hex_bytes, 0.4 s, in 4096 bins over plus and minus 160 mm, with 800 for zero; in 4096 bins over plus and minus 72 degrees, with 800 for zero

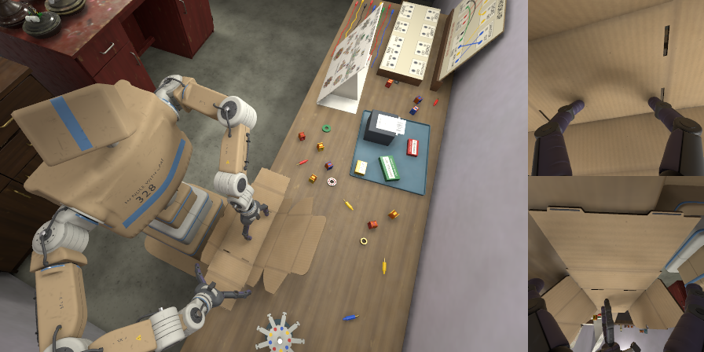R -166 965 79, 23 82 53, -91 -1 42, 126, tips 0 -101 126, 0 102 129. L -49 967 262, 18 97 -13, 57 0 82, 95, tips 0 56 146, 0 -56 146. Base. Camera 1785, -2 90 44, 100 3 0

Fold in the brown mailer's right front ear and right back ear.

7617D591A7FD7CD8040008008008008008008008008008008008008003E6800800800800800800800800800
